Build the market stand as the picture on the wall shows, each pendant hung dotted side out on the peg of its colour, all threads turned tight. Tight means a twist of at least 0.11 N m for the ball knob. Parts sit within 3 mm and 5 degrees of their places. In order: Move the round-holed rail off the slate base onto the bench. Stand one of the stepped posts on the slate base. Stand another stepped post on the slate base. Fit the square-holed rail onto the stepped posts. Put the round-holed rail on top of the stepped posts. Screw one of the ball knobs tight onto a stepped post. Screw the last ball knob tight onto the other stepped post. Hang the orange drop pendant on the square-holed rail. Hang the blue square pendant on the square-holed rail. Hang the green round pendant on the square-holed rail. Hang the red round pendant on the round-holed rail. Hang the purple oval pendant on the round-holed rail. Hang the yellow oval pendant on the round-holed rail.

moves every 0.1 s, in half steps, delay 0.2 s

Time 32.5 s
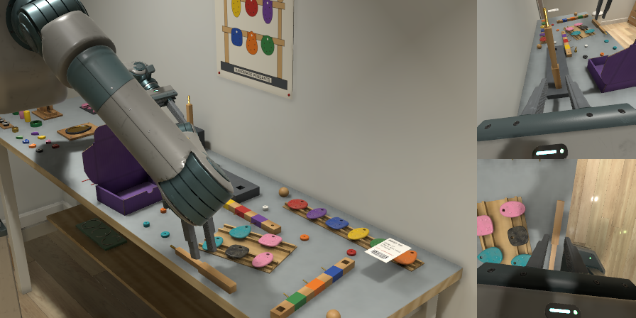C523 R478694561516597480423500436036e480618492 L454677715555550433423500436042e337625736

R498498500
hold
R498502498
R500506498
R503518495
R505528495
R506538491
R506540491
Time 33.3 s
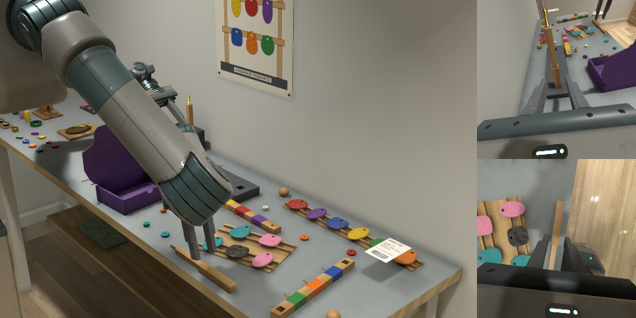C523 R478695561516597480423500436036e480618491 L454677715555550433423500436042e337625736

R504538491
R504534493
R503526495
R503516497
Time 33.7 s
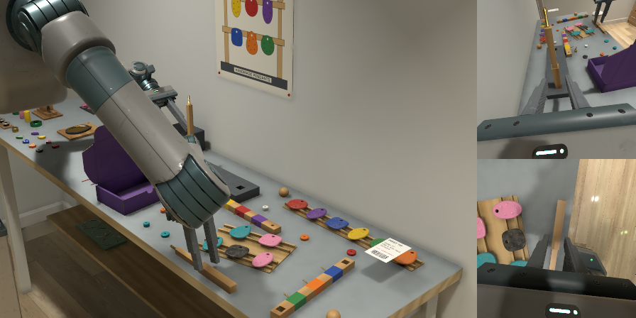C523 R480702560516597480423500436036e479619491 L454677715555550433423500436042e337625736

R501508496
hold
hold
hold
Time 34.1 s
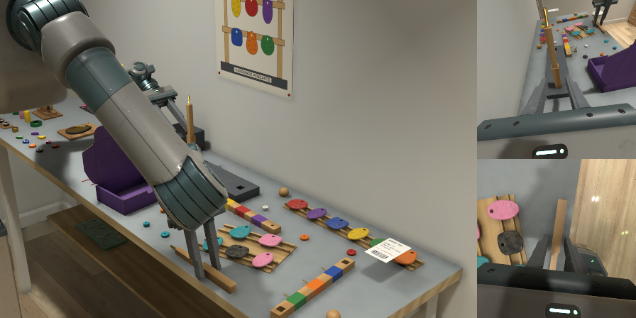C523 R480705559516597480423500436036e478620491 L454677715555550433423500436042e337625736

R498498500500502500475
hold
hold
hold
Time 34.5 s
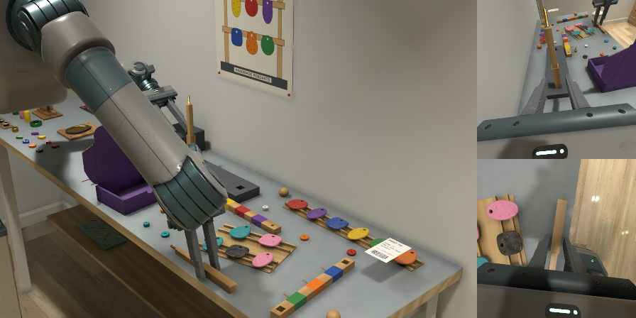C523 R480706559516597480423500437019e478620491 L454677715555550433423500436042e337625736

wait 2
R500494500
R500486500
R500470500
R500454502502500500500
R501438515507500504500
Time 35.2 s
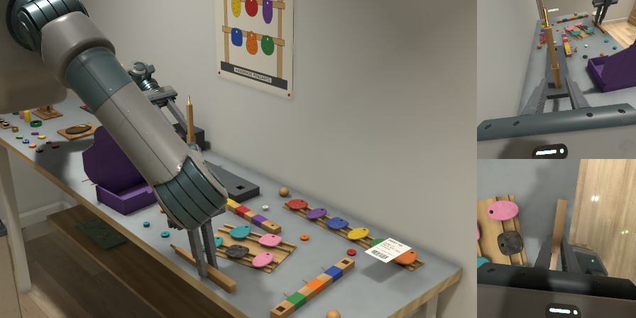C523 R480705559516597480422500437019e478620491 L454677715555550433423500436042e337625736

R503426533514500509500
R510426568524500520500
R515432600534498530500
R520444631545498539500
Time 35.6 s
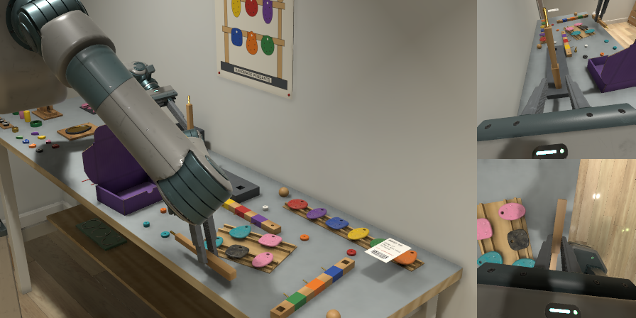C523 R481696562514598483422501437019e480616490 L454677715555550433423500436042e337625736

R526452651554500543500
R527458666560500546500
R528460670563500547500
R530458670563500547500
